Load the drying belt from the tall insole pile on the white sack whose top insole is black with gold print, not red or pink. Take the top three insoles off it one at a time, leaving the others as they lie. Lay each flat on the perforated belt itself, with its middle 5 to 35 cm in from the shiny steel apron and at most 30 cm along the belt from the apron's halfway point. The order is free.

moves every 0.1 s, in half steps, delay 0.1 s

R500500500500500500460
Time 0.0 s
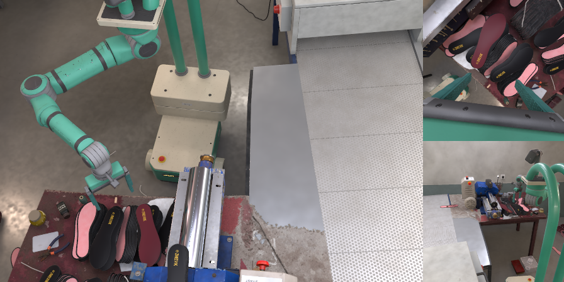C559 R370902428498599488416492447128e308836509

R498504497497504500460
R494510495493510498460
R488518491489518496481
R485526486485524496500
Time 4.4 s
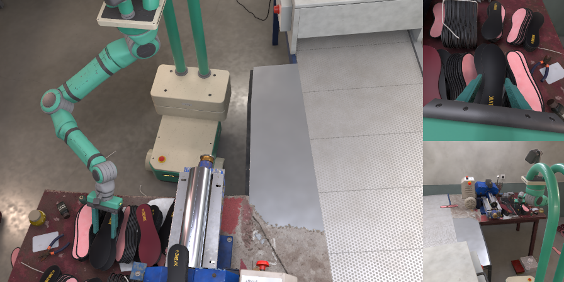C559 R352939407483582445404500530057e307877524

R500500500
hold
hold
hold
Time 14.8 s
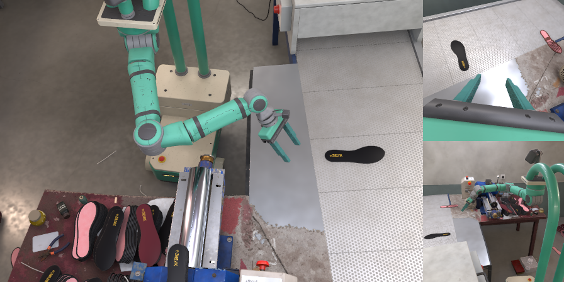C559 R535895466546583469444501417073e409845460

R402452468501520502500
R401456467501522502500
R399460468500524503500
R396464467500524503500
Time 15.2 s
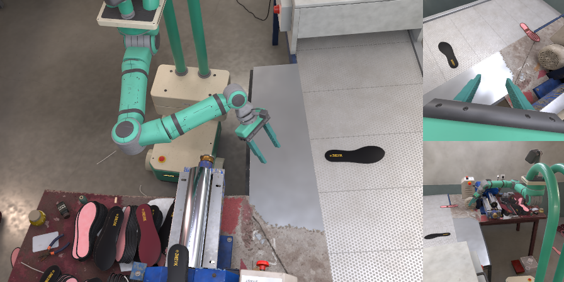C559 R513885459541583462431500428073e392840459

R395468466502522503500
R394472464502520503500
R393478467501520502500
R393482467501522502500
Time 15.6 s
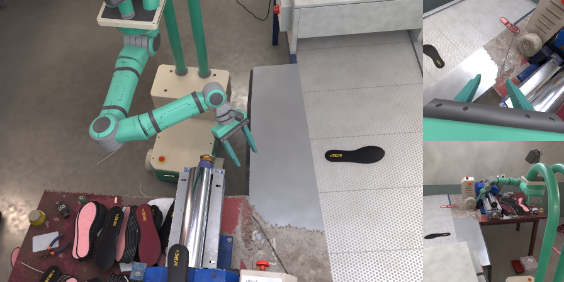C559 R490879452534584457421500439073e373836462

R392486465501522502500
R392492465501522502500
R391494467503522500500
R392498468504522502500
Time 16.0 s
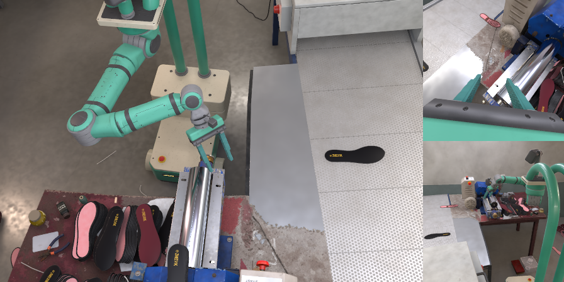C559 R466876445526584453412501453073e353836469

R391500467502524503500
R392502465501524502500
R391504467501524502500
R392512468501524502500
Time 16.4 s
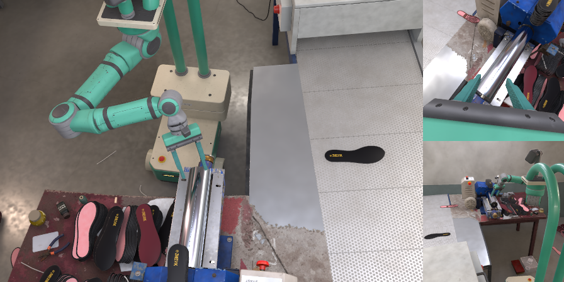C559 R443877438517585451405501469073e336837479

R393518470501522502500
R395526469500522503500
R396534467498522501500
R400542469498520501500
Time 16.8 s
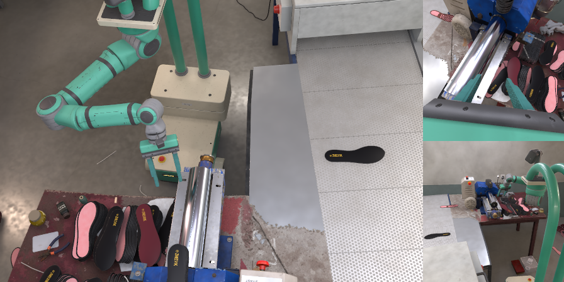C559 R420883431508585449401501485073e322842491

R401548471498518501500
R408556473496518501500
R411562474496518501500
R414566474498518501500
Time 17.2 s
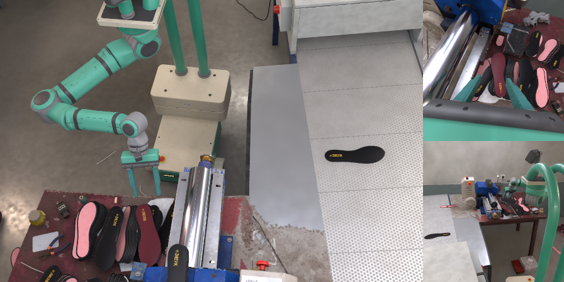C559 R399894425501584446400500499073e312851504

R415568473498518501500
R417568475496516501500
R417570475496516501500
R415568476496516501500
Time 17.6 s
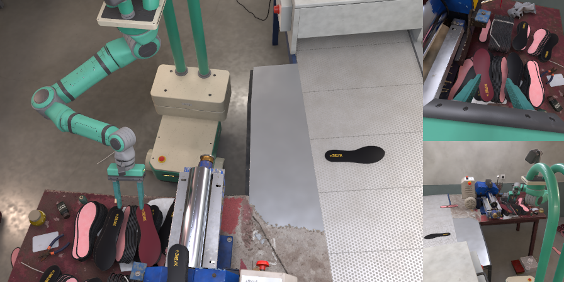C559 R380910420494583445401500511073e307861515

R418568476497516500500
R419566478497516500500
R427560479498516501500
R445544483498512501500
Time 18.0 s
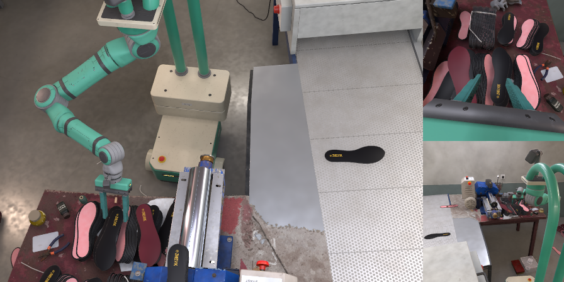C559 R363924415487582445403500523073e305870523

R466530491498506501500
R484512495
hold
R500498500500502500500
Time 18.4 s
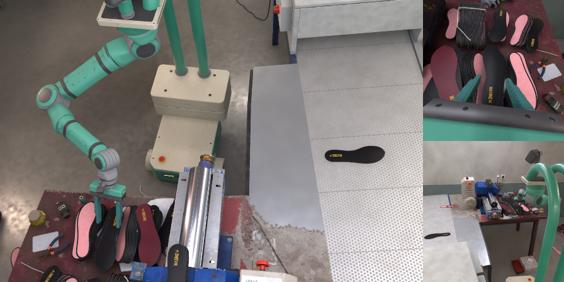C559 R358928413486582445403500526073e305872525

hold
hold
R498508491
R495518479
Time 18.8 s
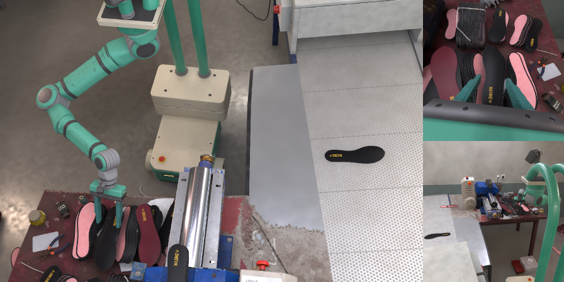C559 R358928413485582445404500526073e305872525

R492530469
R489536466
R494536475e510510490
R496532488
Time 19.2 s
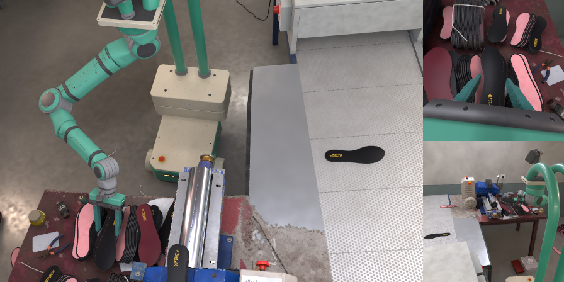C559 R356936406485582445404500526073e307875522

R499524496
R500518500
R500510500
hold
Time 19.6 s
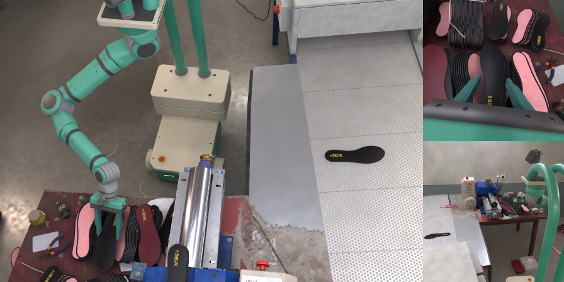C559 R356940406485582445404500526073e308877522

hold
R503498500500500500468
hold
R500500500
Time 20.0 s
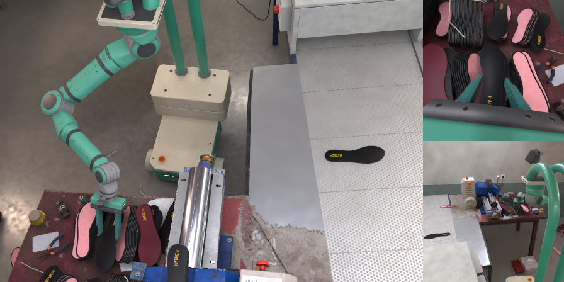C559 R356940406485582445404500526056e308877522

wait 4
R500500500500500500494
hold
hold
R500498500
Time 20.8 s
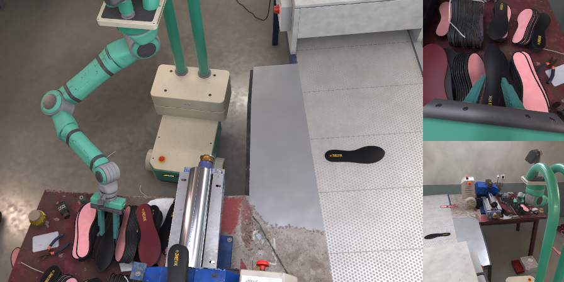C559 R356940406485582445404500526047e308877522

R500492500
R500482500
R502468499
R503456498
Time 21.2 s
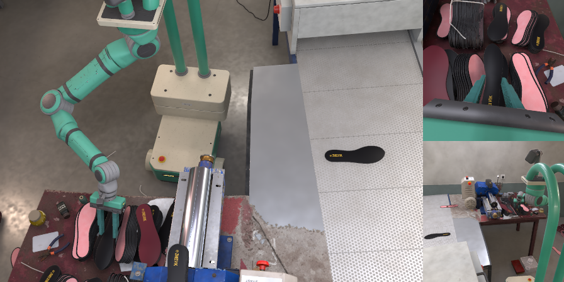C559 R356936406485582445404500526047e307875522

R506444498
R510440500
R512452499
R508466497
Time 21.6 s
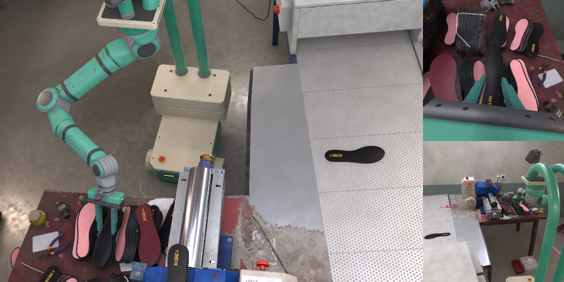C559 R358924406485582445404500526047e307869519

R504482499
hold
hold
hold
R515488506500496500500
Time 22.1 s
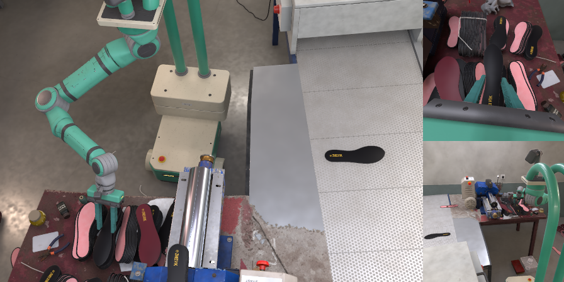C559 R359922405485582445404500526047e307868518

R534474515500492500500
R554458522501490502500e501470484
R571446529503486500500
R582436536503484500500
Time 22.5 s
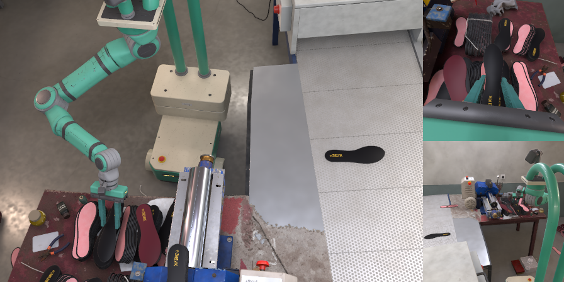C559 R367915409488582444402500520047e307863515

R583434538502484499500
R585436537503484498500
R582434536504484499500
R582434536503484500500
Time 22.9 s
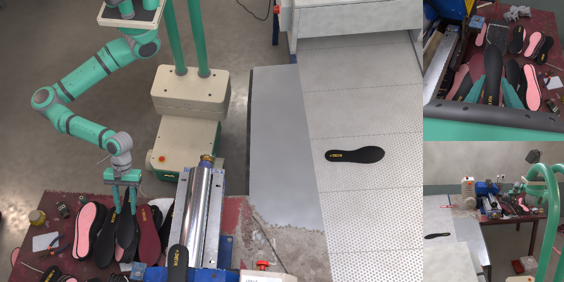C559 R386901417495583445400500508047e310854508

R583436535503482500500
R586438536502482499500
R589440539502484499500
R594446540503482500500
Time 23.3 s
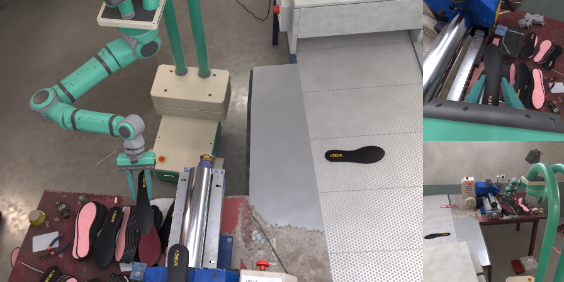C559 R404887425502584445400500496047e316845498

R595454541504482499500
R597460543502480499500
R599466543502478499500
R602476544502476499500
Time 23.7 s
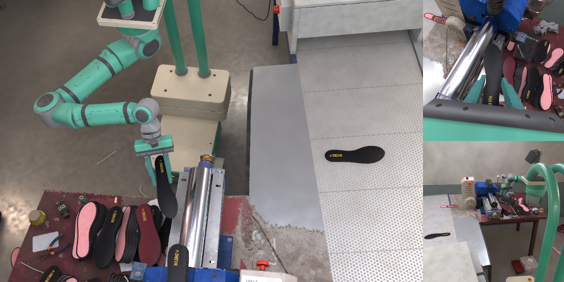C559 R425877434510585447402500481047e327838486

R603482545500476500500
R605488547500474500500
R606494549500474500500
R605498547500476497500
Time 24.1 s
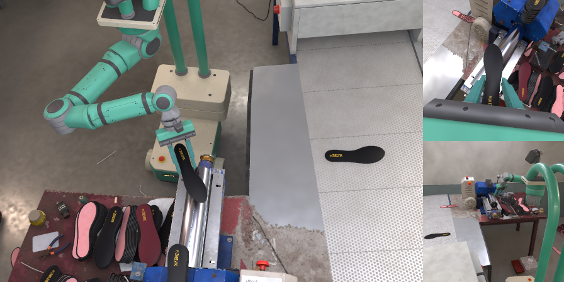C559 R447874445519585450407499464047e342834476

R606500546500476497500
R605500544500476500500
R605502547500476500500
R603506548502476499500
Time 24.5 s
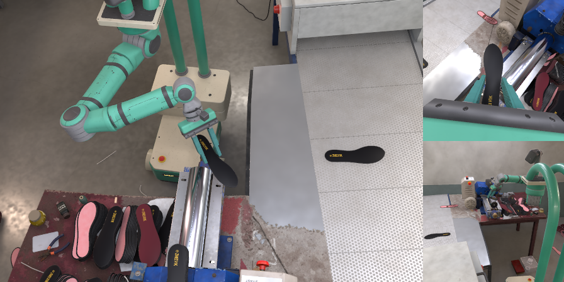C559 R471874454527585455415499448047e361832466

R603510548502476499500
R602514547499478498500
R602518547499478498500
R600522548499478498500
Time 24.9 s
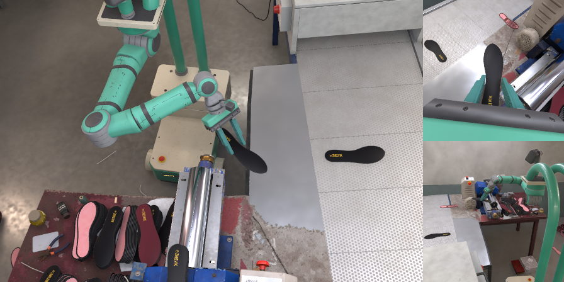C559 R493877465535585460425500434047e381832461

R599528546500478497500
R597532547500480497500
R596536546500480497500
R595540544499480498500
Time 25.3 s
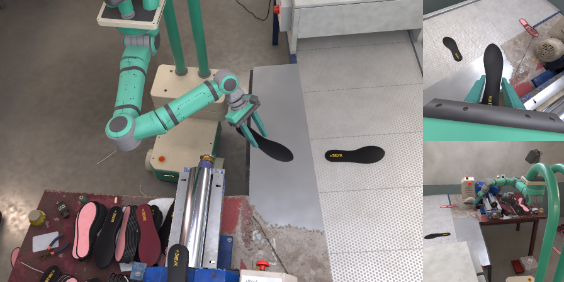C559 R515883475541585466436500423047e401836459

R592544544499480498500
R591548545500482497500
R589552543500482497500
R589554543500482497500
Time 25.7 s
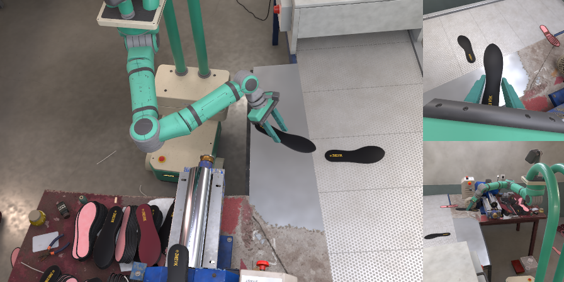C559 R535893485546584472448500415047e419842461

R589552543499484496500
R588552542498484497500
R588552542499482498500
R589552543500482497500
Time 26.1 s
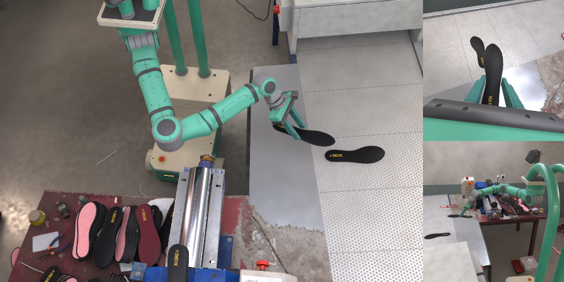C559 R555905494550584478459500409047e435849466

R589554543500484497500
R588554542499484496500
R588552542499482496500
R590552541500482497500
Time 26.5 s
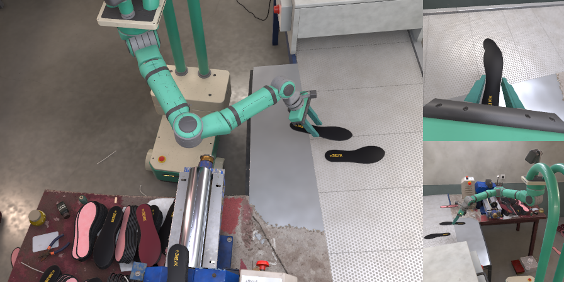C559 R574917504554583484471500404047e451856474

R588554542499484498500
R588552542498482497500
R587554540499482496500
R578564534500486497500
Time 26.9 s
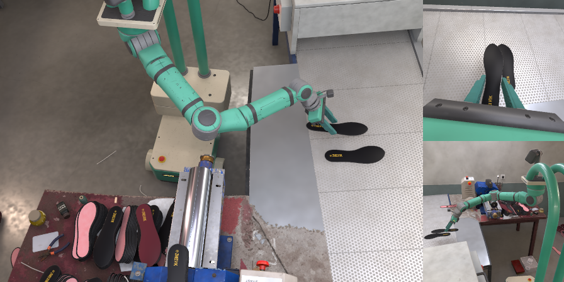C559 R594929513556583491485500401047e466862485

R566572526500490497500
R546572515500494497500
R528566504
R514550499
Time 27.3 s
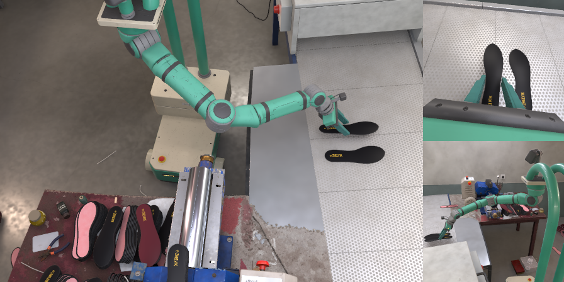C559 R606944518557582495492500400047e474870496

R506532498
R502514499
R500506497500500500526
hold
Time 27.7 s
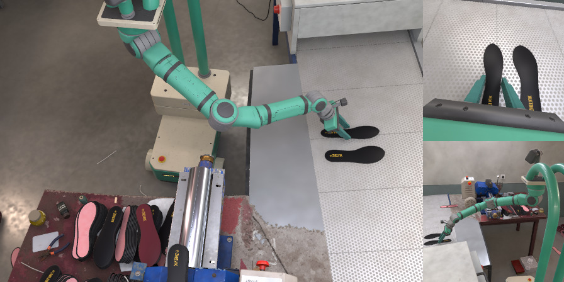C559 R608950518557582495491500400047e475872498

hold
hold
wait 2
R500482500
R497460500
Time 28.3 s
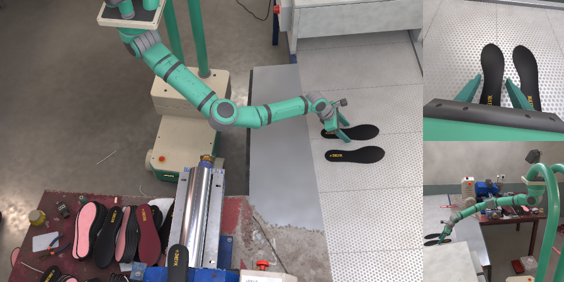C559 R608950518557582495491500400073e475872497

R486432495
R472416489e477450459
R451418477500508500500
R430432470501516502500
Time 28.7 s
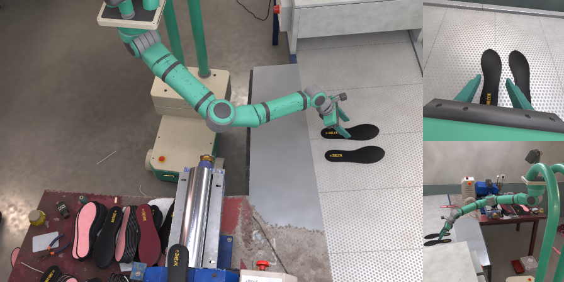C559 R603935516558582495491500400073e470863489

R417442465501518502500
R411446461501516502500
R409448461500516503500
R409450461500516503500
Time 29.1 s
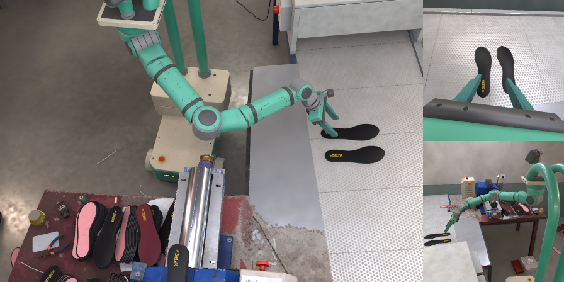C559 R585922509556582488478500402073e455857477

R409448461501516502500
R409450461502516503500
R409450461502516503500
R409448461500518503500
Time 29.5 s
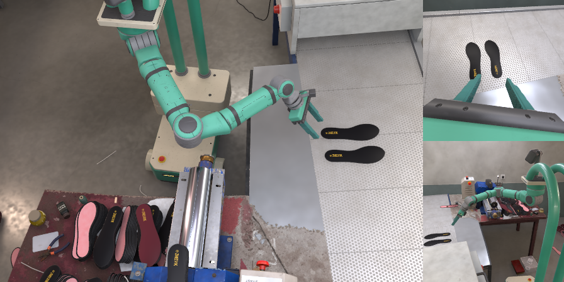C559 R565911501554582482467501406073e439852468

R409448461500518503500
R409450461501516502500
R407448459501516502500e425462476
R407450462501516504500
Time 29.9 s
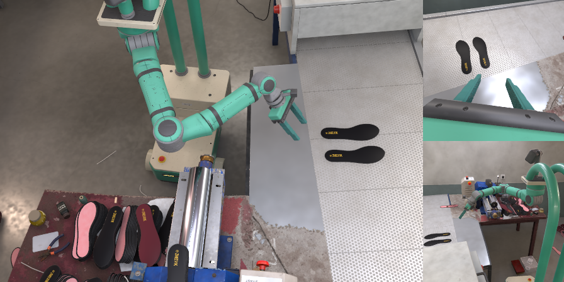C559 R545900492551582475455501411073e423846462

R409450461500518503500
R406452460501518502500
R406454460501518502500
R405458459501518502500
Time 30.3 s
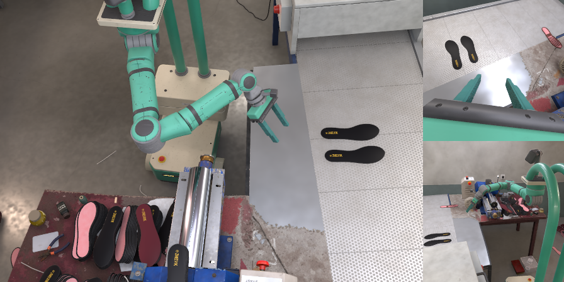C559 R525889484547583469444501417073e405839459

R402462458502520503500
R401466457501520504500
R401472457500520503500
R399474455501522502500
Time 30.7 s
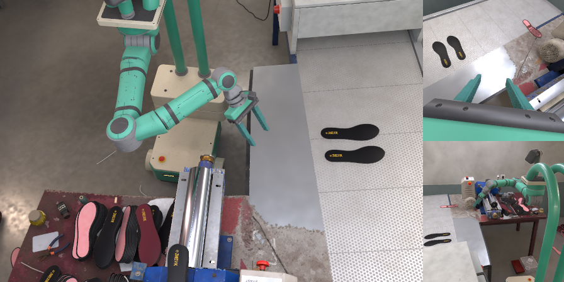C559 R504881475541584463433500426073e386835460

R398480456501524502500
R398484456501524502500
R397490455501524502500
R397492455501524502500
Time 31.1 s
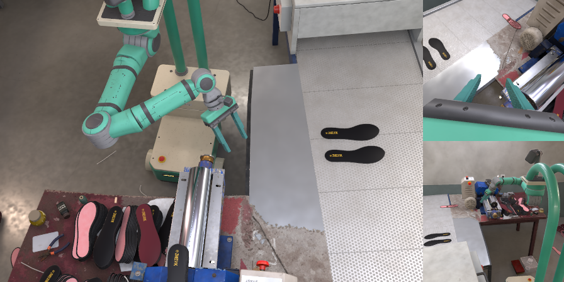C559 R482877466534584458421501438073e365833465

R397496455501524502500
R395498456501524502500
R395500456501524502500
R397502455501524502500
